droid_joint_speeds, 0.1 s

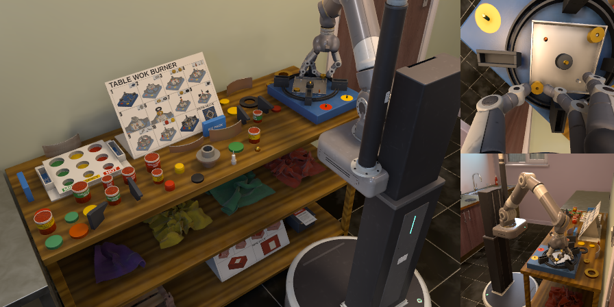R joints 14 35 -14 90 -10 73 -101, 583 -231 100, -8 7 -99, 66 75 0, 22, tips 0 -24 175, 30 95 176, 0 21 178, -30 98 175. Torso joints 743. Base. Camera -755 1002 1010, 70 -39 -60, -51 -86 -4

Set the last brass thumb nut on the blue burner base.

[0.02, 0.04, 0.01, -0.01, 0.02, -0.04, 0.00, 0.95, 0.000, 0.000, 0.000, 0.000, 0.000, 0.000, 0.000, 0.000, 0.000, 0.000, 0.000, 0.000, 0.000, 0.000, 0.000, 0.00]
